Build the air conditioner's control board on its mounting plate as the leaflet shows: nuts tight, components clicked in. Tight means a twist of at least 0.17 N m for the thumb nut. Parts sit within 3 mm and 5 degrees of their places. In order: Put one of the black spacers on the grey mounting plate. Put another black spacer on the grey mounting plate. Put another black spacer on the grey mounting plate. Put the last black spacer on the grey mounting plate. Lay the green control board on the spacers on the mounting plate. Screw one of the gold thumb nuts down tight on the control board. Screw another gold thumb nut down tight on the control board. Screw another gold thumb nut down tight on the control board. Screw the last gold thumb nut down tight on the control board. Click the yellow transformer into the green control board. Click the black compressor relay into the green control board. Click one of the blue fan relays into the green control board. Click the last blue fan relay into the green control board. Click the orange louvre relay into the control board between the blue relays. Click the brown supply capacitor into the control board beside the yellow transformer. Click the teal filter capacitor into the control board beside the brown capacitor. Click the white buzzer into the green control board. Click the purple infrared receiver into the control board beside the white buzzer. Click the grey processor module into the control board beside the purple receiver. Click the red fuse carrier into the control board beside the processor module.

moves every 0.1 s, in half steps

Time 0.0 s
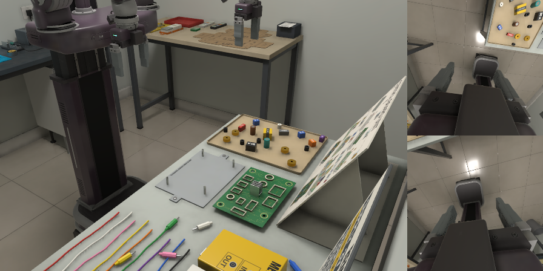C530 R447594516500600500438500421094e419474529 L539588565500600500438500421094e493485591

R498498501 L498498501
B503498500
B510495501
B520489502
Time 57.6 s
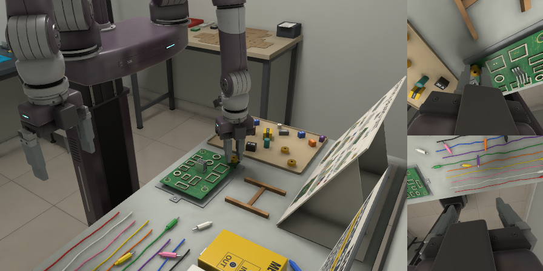C530 R436594389500600500443500418094e429478427 L520645466500600500401500483024e512520483

L499500498500614500500
L497500500500614500500
L497500500498614501500
L497500500498616501500
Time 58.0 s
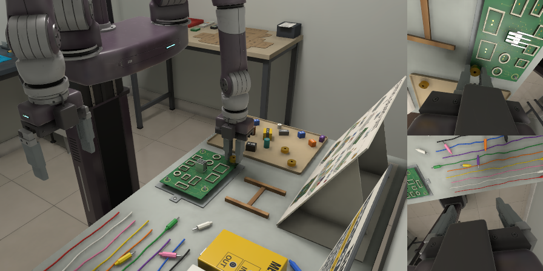C530 R436594389500600500443500418094e429478427 L520645466500600500421500562024e512520483

L497500500499616498500
L498500501499614498500
L498500501498614501500
L498500501498614501500
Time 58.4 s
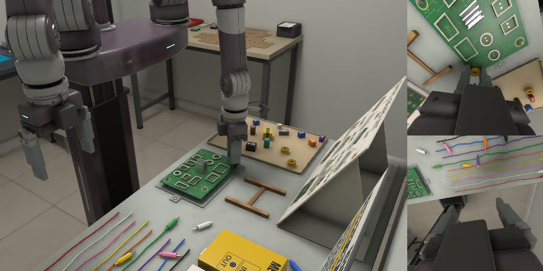C530 R436594389500600500443500418094e429478427 L521645465500600500494500600024e512520483

L498500501500614500500
L498500501500610500500
L498500501500596500500
L498500501500574500500
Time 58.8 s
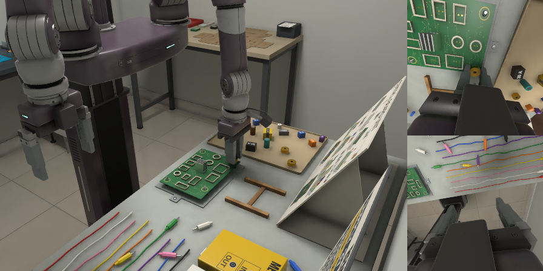C530 R436594389500600500443500418094e429478427 L520645465500600501566500575024e511520483

L498500501498542501500
hold
L498500501500502500500
hold
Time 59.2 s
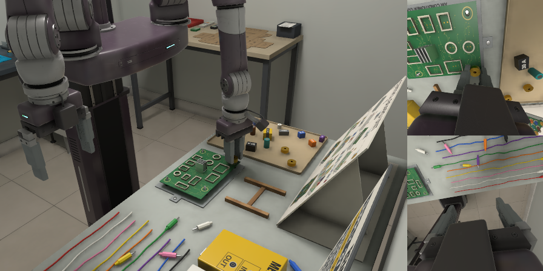C530 R436594389500600500443500418094e429478427 L520645465500600501579500561024e511520483

hold
L500498503500500500500
hold
hold
hold
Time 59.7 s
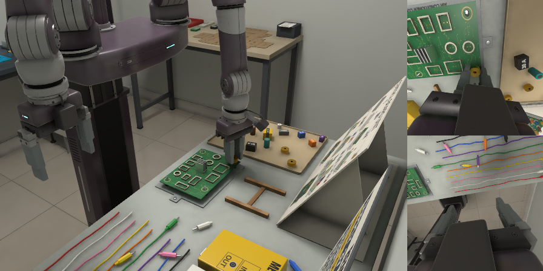C530 R436594389500600500443500418094e429478427 L520645465500600501579500561024e511520483

L498498501500480500510
L498500501500456500509
L498500501497426500500
L500500503499402498500
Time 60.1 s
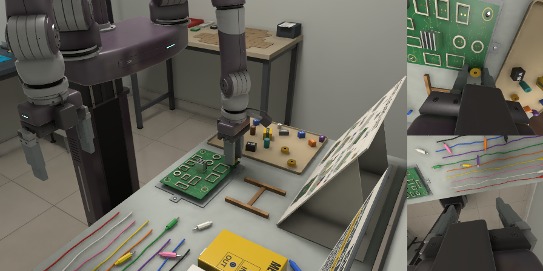C530 R436594389500600500443500418094e429478427 L520645465500600500549500587033e511520483

L500498503500388500500
L500498503500384500500
L500498503498380501500
L500498503498380501500
